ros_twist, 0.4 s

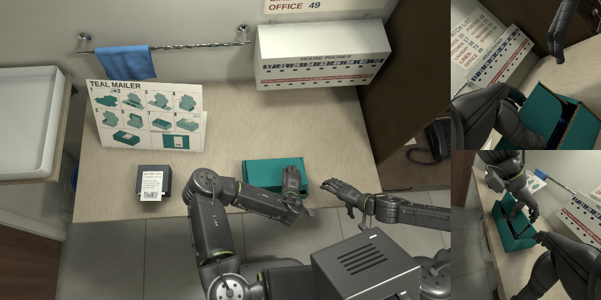R 347 -188 918, 1 13 -99, 80 60 9, 81, tips 12 -31 89, 18 110 89, 3 111 91, -11 112 87, -26 105 69. L 439 -45 908, 33 0 -94, -88 36 -31, 64, tips 14 1 104, 17 -76 105, 4 -76 106, -10 -73 102, -23 -73 92. Base. Camera 98 213 2052, 39 -3 -92, -8 -100 -1

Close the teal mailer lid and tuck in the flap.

right_twist: {linear: {x: 0.000, y: 0.000, z: 0.000}, angular: {x: 0.00, y: 0.00, z: 0.00}}
right_gripper: {position: 0.081}
right_thumb: {thumb_x: 0.000, thumb_y: 0.000, thumb_z: 0.000}
right_index: {index_x: 0.000, index_y: 0.000, index_z: 0.000}
right_middle: {middle_x: 0.000, middle_y: 0.000, middle_z: 0.000}
right_ring: {ring_x: 0.000, ring_y: 0.000, ring_z: 0.000}
right_little: {little_x: 0.000, little_y: 0.000, little_z: 0.000}
left_twist: {linear: {x: 0.001, y: 0.012, z: -0.009}, angular: {x: 0.03, y: -0.08, z: 0.03}}
left_gripper: {position: 0.050}
left_thumb: {thumb_x: 0.000, thumb_y: 0.000, thumb_z: 0.000}
left_index: {index_x: 0.000, index_y: 0.000, index_z: 0.000}
left_middle: {middle_x: 0.000, middle_y: 0.000, middle_z: 0.000}
left_ring: {ring_x: 0.000, ring_y: 0.000, ring_z: 0.000}
left_little: {little_x: 0.000, little_y: 0.000, little_z: 0.000}
cmd_vel: {linear: {x: 0.000, y: 0.000}, angular: {z: 0.000}}
